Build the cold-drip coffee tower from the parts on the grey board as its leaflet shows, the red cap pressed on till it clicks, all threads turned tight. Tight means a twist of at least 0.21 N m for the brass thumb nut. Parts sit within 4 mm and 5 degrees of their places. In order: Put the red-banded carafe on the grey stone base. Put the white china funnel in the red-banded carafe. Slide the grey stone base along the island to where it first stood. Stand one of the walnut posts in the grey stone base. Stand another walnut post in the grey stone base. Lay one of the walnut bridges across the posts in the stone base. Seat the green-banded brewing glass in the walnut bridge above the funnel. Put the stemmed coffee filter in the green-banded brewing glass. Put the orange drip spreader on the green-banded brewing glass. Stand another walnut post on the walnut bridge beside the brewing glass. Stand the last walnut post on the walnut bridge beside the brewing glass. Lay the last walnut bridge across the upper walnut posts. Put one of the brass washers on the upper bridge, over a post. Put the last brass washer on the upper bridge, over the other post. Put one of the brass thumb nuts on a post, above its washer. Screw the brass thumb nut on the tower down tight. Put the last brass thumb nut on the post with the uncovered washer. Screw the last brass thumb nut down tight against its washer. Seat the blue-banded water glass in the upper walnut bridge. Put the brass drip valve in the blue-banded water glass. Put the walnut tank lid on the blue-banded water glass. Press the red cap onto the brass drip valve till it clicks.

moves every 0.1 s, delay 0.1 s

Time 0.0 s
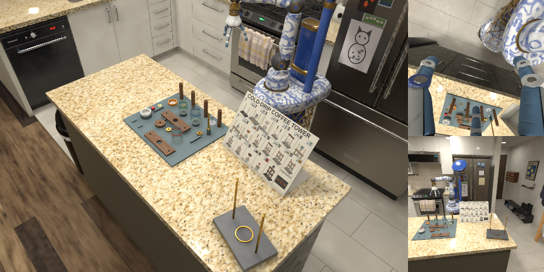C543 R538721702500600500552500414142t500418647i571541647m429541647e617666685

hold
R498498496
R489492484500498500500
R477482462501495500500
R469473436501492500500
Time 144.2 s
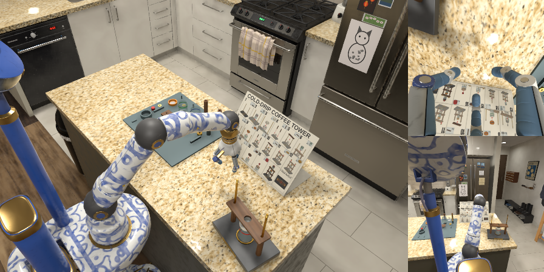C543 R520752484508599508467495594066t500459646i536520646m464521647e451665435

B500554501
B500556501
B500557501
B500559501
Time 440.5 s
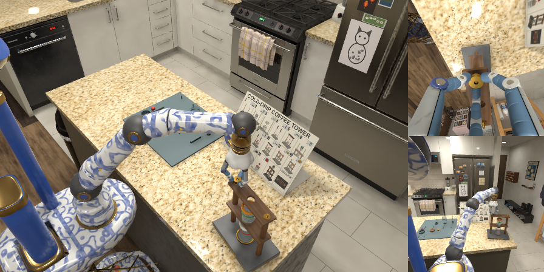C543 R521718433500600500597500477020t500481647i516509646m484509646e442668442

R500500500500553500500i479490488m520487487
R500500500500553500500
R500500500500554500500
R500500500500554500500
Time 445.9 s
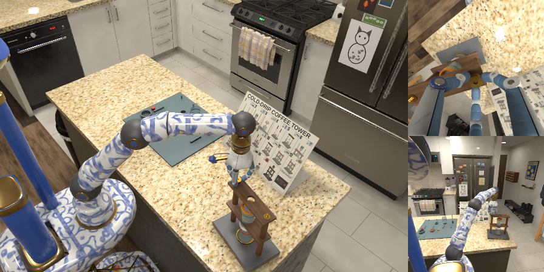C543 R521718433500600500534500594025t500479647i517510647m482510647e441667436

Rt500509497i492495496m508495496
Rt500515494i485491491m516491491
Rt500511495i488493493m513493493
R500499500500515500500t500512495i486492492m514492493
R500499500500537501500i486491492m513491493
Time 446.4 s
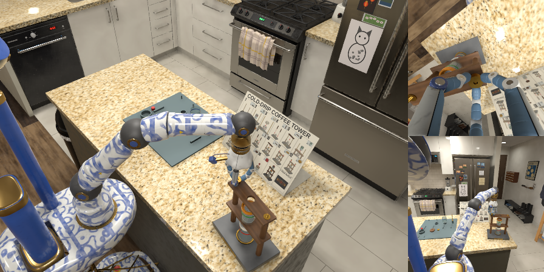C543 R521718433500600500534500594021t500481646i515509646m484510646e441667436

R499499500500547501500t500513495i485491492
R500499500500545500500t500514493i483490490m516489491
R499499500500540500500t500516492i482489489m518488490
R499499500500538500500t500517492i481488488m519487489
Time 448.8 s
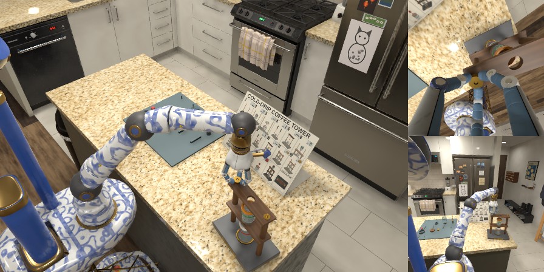C543 R521718433500600500470500405020t500482646i517504646m486512646e442669447

R498500500
hold
R498500500500504500500
R498500500500514500500t501516492i477497488m516482488
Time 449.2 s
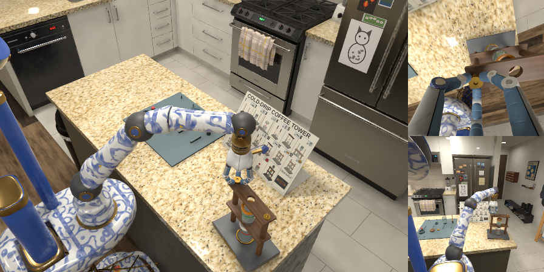C543 R522718433500600500481500402020t500482646i516506646m485511646e442669446

R498500500500523500500
R498500500500527501500t501516492i476498488
R498500500500528501500
R499499500500499500500t501516492i474501488m514480489
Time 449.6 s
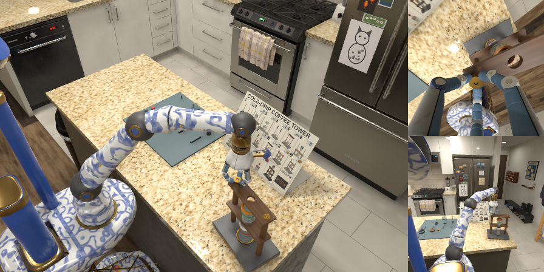C543 R521718433500600500451500413020t500482646i517504645m486512645e443669447

R499499500t501515492i474503488m513478488
Rt501515492i473503487m512477488
hold
hold
R498499500500504500500t501515492i474503488
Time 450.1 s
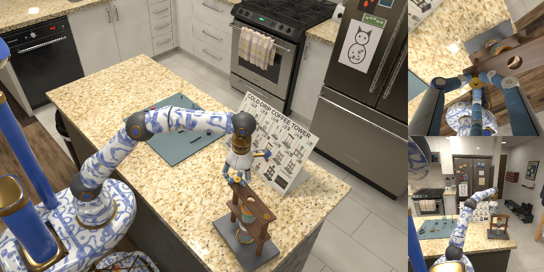C543 R522718433500600500457500410019t500483646i516505645m484512646e443670447

R498499500500507500500
R498499500500506500500
hold
Rt501515493
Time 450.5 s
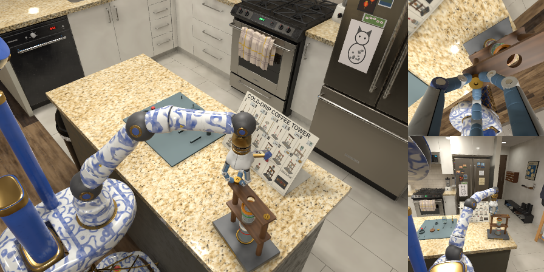C543 R522718433500600500451500413020t500483645i516505645m484511646e443670447

Rt501515493m514478488
R499499500500500500500t501515492
Rt501515492m514477487
Rt501515492
Rt501515492
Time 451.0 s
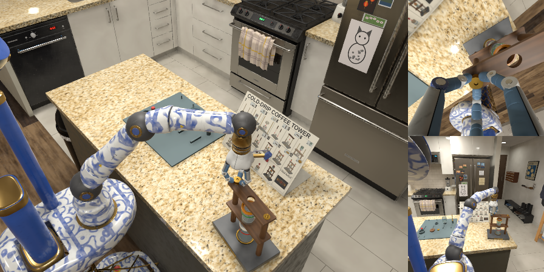C543 R522718433500600500452500412019t500483646i516505645m484511646e443670447

R499499500500500500500t501515492
Rt501515492
Rt501515493
Rt501515493
Rt501514493i475501488m515479487
Rt501507497i489499496m508491496
R498499500500502500500t500500499i500500501m500500501
Rt500499500i501501500m499500500
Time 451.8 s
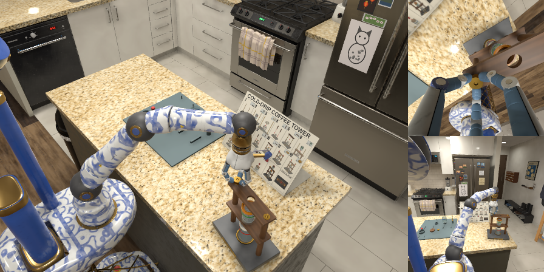C543 R522718433500600500453500412020t500483646i516505645m483511646e443670447

R499500500500502500500t500499500m498500500
Rt500499499i500503499m497500499
Rt500497500i501503500m497501500
Rt500496500i502504500m497502500
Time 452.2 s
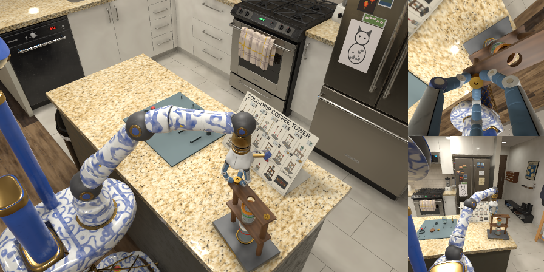C543 R521718433500600500451500413025t500481646i519505646m482512646e443670447

Rt500497500m499501500
R500497500t500498500i502503500m499501500
R500489500t500498500i502503500m498500500
R500482501500498499500t500496500i503504500m496501500
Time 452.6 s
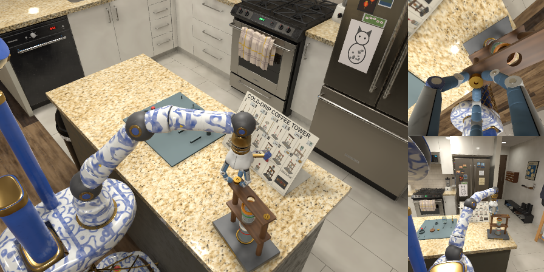C543 R521718433500600500451500413031t500477646i521509646m480513646e443670447

R497482506500493500500t500496501i503504501
R493486515500487500500
R486492528500479500500
R478497540500472500500
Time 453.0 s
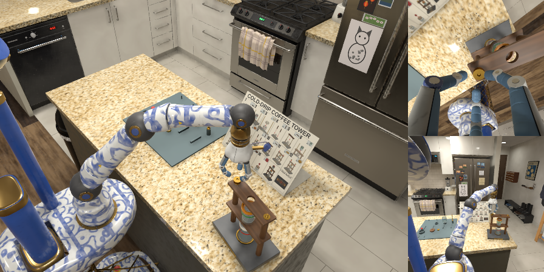C543 R520711435500600500459500409039t500473646i524513647m476514646e442669447

R472503549500465500500
R471508554500461500500
R470511555500458501500
R470513554500457501500
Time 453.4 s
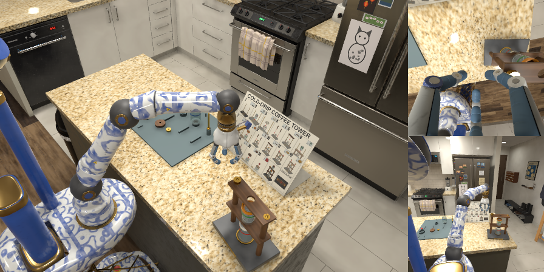C543 R510712455501600500506500400039t500472647i524514647m476514646e429660453

R471515553500456500500
R471517552500455500500
R472518551500454500500
R472519550501454501500
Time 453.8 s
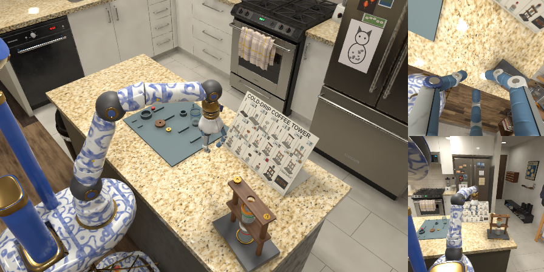C543 R498718477501600499565499424039t500472647i524514647m476514646e419656457

R472520550501453501500
R473521549501453500500
R473522548500453500500
R473523548500453500500
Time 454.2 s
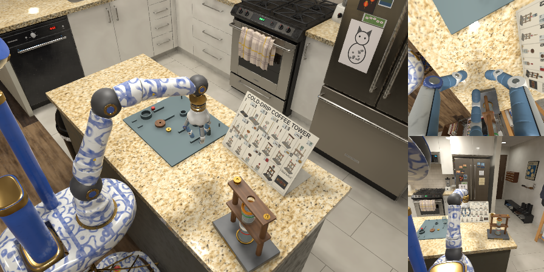C543 R487727498501600500598499482039t500472647i524514647m476514646e416655460

R473524548500453500500
R473525549501453501500
R474525548501454501500
R474526548501455500500
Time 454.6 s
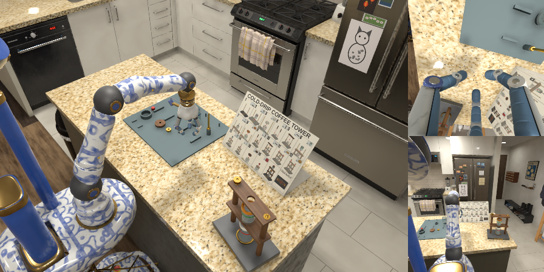C543 R476737519500600499587500549039t500472647i524514647m476514646e416658466

R473527548501455500500
R473528548501455500500
R473529548501456500500
R473530548501458500500
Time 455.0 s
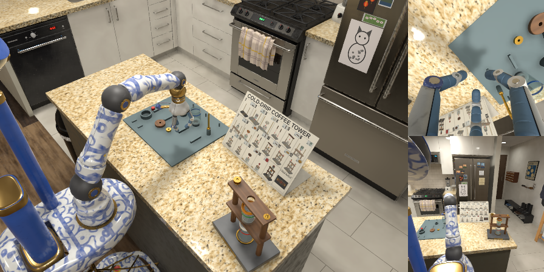C543 R465749539500600499539500592039t500472647i524514647m476514646e420664476

R473531548501460500500
R474532547501462500500
R476531543501466500500
R480528536501472500500
